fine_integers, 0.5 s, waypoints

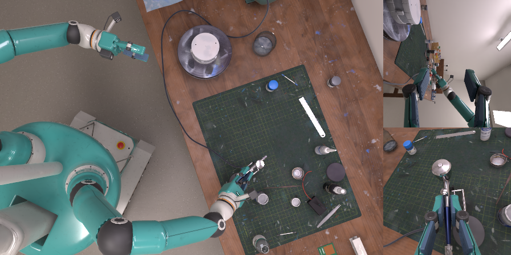R 362 -645 109, 77 -22 -60, -41 -89 -20, 10. L 560 -170 199, 14 -99 0, 0 0 100, 59. Camera 352 -440 1149, 7 3 -100, 43 -90 0
36240,-64514,10933,27024,-7391,13934,1015,55956,-16960,19927,15631,1129,1130,5877

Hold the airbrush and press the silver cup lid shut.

36462,-62055,11984,27038,-7381,13926,0,55960,-16946,19926,15632,1132,1132,5875
